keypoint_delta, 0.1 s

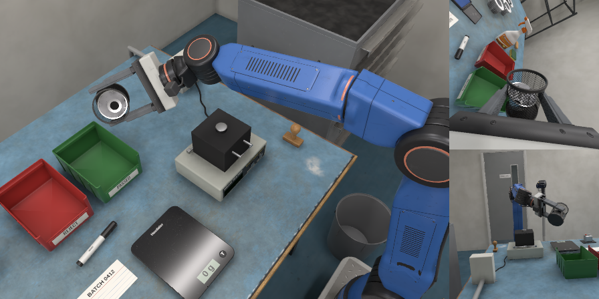R -288 624 629, -91 39 -14, -41 -81 41, 78. Camera 893, 0 78 62, 100 0 0

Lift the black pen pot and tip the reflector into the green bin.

R457525520494497526504506502
